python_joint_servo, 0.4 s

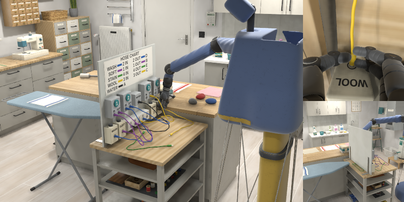R joints 84 49 -115 68 -50 2 21, 902 -557 76, 20 1 -98, -3 100 0, 4, tips 0 -16 158, 15 7 161, -15 13 160. Torso joints 892. Base. Camera -515 1993 1134, 49 -81 -32, -86 -51 -2
arm.servo_j([1.460, 0.851, -2.013, 1.195, -0.865, 0.042, 0.374])
arm.gripper.move(0.004)
arm.move_thumb(0.000, -0.016, 0.158)
arm.move_index(0.015, 0.007, 0.161)
arm.move_middle(-0.015, 0.013, 0.160)
torso.move(0.892)
base.move(0.000, 0.000, 0.000)

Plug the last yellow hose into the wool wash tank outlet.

arm.servo_j([1.456, 0.826, -2.010, 1.151, -0.869, 0.060, 0.363])
arm.gripper.move(0.000)
arm.move_thumb(0.000, 0.005, 0.144)
arm.move_index(0.015, -0.011, 0.149)
arm.move_middle(-0.015, -0.005, 0.150)
